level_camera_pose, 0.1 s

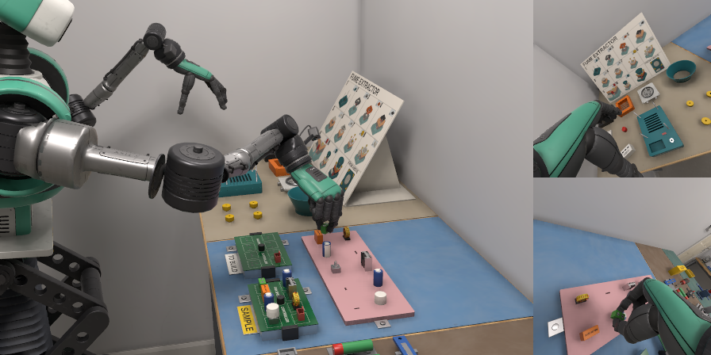R 102 554 1196, 0 100 0, 78 0 -62, 1, tips 15 34 124, 17 56 126, 6 44 64, -10 41 57, -22 41 52. L -190 389 1623, 0 100 0, -95 0 -32, 96, tips 15 12 123, 21 -106 124, 4 -106 125, -13 -107 122, -28 -104 102. Base. Camera 622, -1 35 94, 100 4 0
R526639549500600500578500438001t500500500i500500500m500500500r500500500l500500500 L453597656500600500405500468096t500500500i500500500m500500500r500500500l500500500 B500500500

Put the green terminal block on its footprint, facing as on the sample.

R519638551499600501551501414001t501511497i502489496m500501499r500501499l500501499
